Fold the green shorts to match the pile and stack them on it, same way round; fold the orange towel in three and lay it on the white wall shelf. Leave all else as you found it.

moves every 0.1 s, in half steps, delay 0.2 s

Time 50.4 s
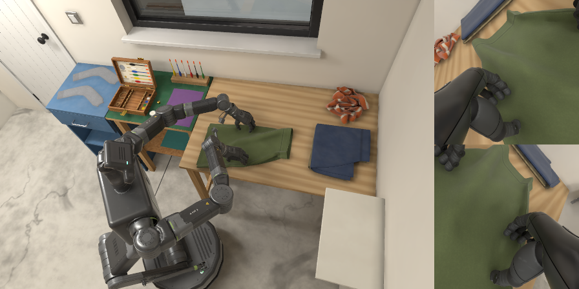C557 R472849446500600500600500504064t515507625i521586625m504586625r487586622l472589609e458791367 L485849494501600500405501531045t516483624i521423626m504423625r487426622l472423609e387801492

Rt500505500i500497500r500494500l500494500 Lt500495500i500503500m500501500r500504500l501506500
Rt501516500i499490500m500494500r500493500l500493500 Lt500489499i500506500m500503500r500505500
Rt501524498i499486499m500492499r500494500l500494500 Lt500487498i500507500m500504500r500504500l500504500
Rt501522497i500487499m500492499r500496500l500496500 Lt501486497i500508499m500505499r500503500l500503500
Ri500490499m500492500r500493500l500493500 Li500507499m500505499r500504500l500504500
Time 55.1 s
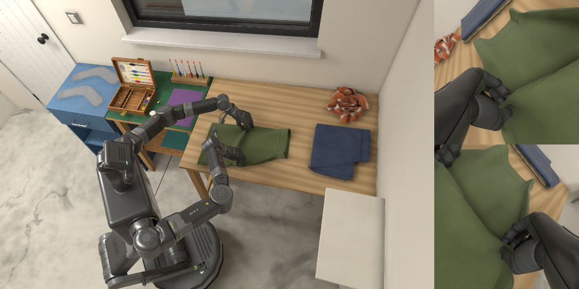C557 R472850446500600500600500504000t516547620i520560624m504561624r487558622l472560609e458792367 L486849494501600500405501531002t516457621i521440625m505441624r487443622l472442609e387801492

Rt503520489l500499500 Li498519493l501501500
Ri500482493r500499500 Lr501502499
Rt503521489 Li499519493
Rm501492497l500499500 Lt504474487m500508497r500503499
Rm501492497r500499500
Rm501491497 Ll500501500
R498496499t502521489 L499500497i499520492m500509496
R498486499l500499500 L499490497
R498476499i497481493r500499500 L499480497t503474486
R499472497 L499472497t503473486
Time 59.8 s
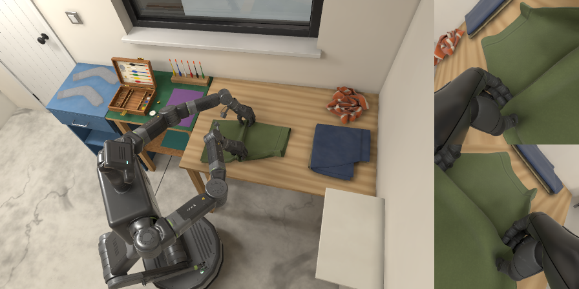C557 R474849454500600500600500504024t515527624i520567625m504566625r487566622l472568610e453791374 L488849502500600500405500531022t515473625i521436625m504436625r487436622l473433609e392799489

R499498497t500497500i500502500m500503500r500502500l501503500 Lt500502500i500498500m500498500r500498500l500498500
Rt500496500i500504500m500504500r500504500l501504500 Lt500504500i500497500m500497500r500497500l500496500
Lt500505499i500497500m500497500l500497500
hold
hold
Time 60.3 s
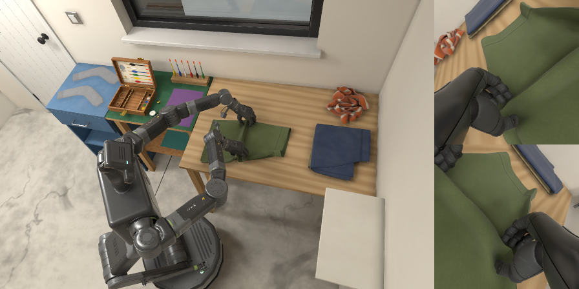C557 R474849454500600500600500504033t514523624i521571625m504572625r487572622l473574610e453791374 L488849502500600500405500531028t515475625i521432625m504432625r487431622l472429609e392799489

R499498497
Rt501497500i500502500m500502500r500502500l500503500 Lt500503501i500497500m500497500r500496500l500497500
Rt501495500i500504500m500504500r500504500l500504500 Lt500502501
L497498497i500497500m500497500
hold
Rt500497500i500502500m500502500r500502500l500502500 Lt501502500i500498500m500498500r500498500l500498500
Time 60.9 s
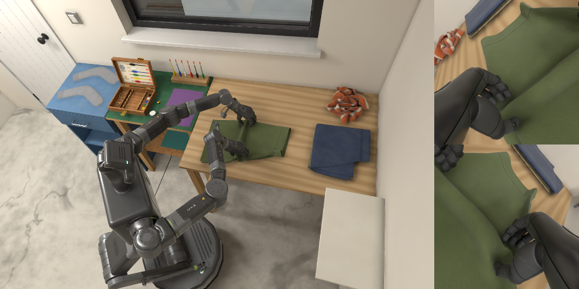C557 R474849454500600500600500504039t515520624i521574625m504574625r487575622l473577610e453791374 L488849502500600500405500531035t515479624i521429625m504428625r487427622l472426609e392799489

R499498497t500495500i500504500m500504500r500504500l500504500 Lt501505500i500497500m500497500r500497500l500496500
Rt500495500 L499498497i500497500
Rt500495500 Lt500504500
Rt500495500i500502500m500502500r500502500l500502500 Lt500504500i500498500m500498500r500498500l500498500
Rt500493500i500504500m500504500r500504500l500504500 Lt500506499i500496500m500496500r500497500l500497500
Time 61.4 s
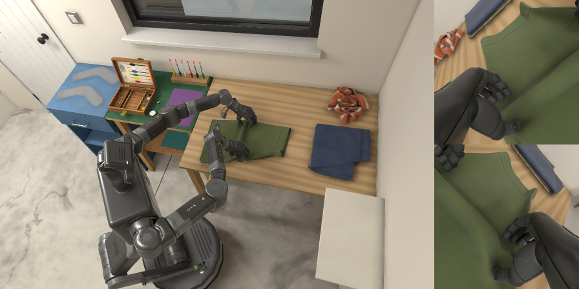C557 R474849454500600500600500504051t515514624i521580625m504580625r487580622l473582610e453791374 L488849502500600500405500531043t515482625i521425625m504425625r487424622l472422610e392799489

hold
Lt500505500
Rt499496500i500502500m500502500r500502500l500502500 Lt500505500i500497500m500497500r500497500l500497500
R499500497t499494500i500504500m500504500r500504500l500504499 L499498497t500505500i500496500m500497500r500496500l500496500
Rl500503499 Li500497500m500497500
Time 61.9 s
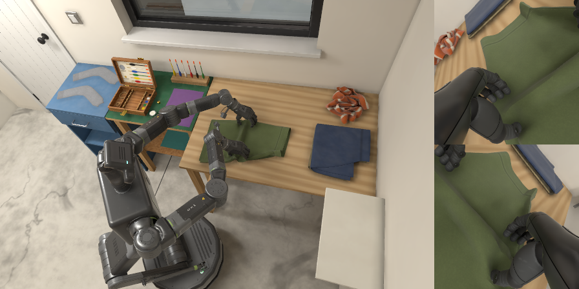C557 R475849454500600500600500504061t515507624i521584625m504584625r487584622l473586610e453791374 L488849502500600500405500531052t515488624i521421625m504421625r487421622l472419610e392799489

Rt500499500 Lt500502500
Rt501500500i500503500m500504500r500503500l500502500 Lt500503500i500497500m500497500r500497500l500498500
Rt501499500i500504500m500504500r500504500l500504499 Lt500504500i500496500m500496500r500497500l500497500
Rt500499500l500503499 Lm500497500
Lt500502500
R499496497 Lt500501501
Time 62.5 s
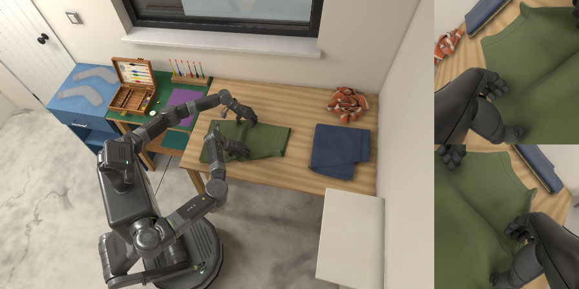C557 R475849454500600500600500504071t515503624i521589625m504589625r487590622l472592608e453791374 L488849502500600500405500531062t515493624i521416625m504416625r487416622l472413610e392799489

R497488497 L498490499t500500501
R497480497 L500480500
R498476495 L499474502t500499500
R499474493t500503500i500497500m500498500r500498500l500498501e504482500 L499472502t500497500i500503500m500501500r500504500l500503500
R495470482500506500500t500507500r500494500l500494502 L500468504t501489500i500506500m500503500r500506500l500507500
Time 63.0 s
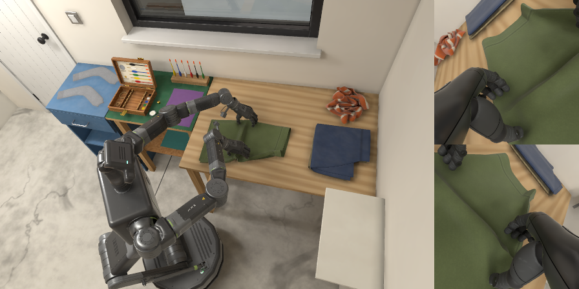C557 R474846454500600500600500504073t515502624i521591625m504591625r487592622l472593608e453790373 L488847502500600500405500531064t515494625i521415625m504415625r487415622l472412610e392798490

R490464473500510500500t500503500r500499500l500495501 L502462505t501483499i500510500m500505500
R489462466500512500500t500503500i500498500r500495500l500495501 L502462505t500501499i500497500m500499500r500496500l500497499
R488462468500512500500t501511500i500493500m500496500r500498500l500499500 L503462503t499507500
R493474477t500502500i500497500m500498500r500499500l500501500 L501474503t499510500i500493500
Rt500504500i500497500m500498500r500500499l500501500 L500488500
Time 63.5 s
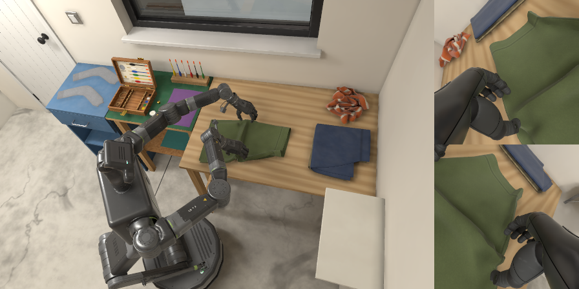C557 R473839449500600500600500497066t515507624i521587625m504589625r487587622l472587609e456787371 L489839504500600500405500531051t516485624i521419625m504417625r487417622l472415609e393795490

Rt500495500i500502500m500499500 Ll500499500
Rt500497500
hold
hold
hold
L497496497
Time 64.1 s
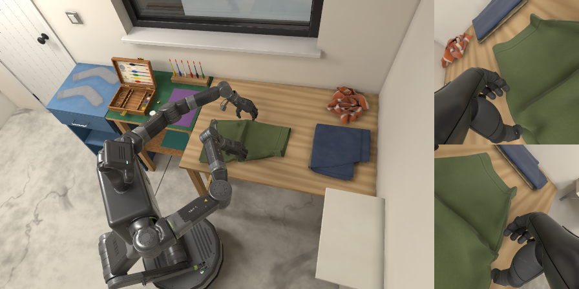C557 R472837447500600500600500495061t515509624i521585625m504586625r487586621l472588609e457786370 L489837504500600500405500531062t515492624i521415625m504415625r487414622l472412609e394793490

hold
hold
hold
R493500481503496499500
R488502464505494498500
R484506449506490496500
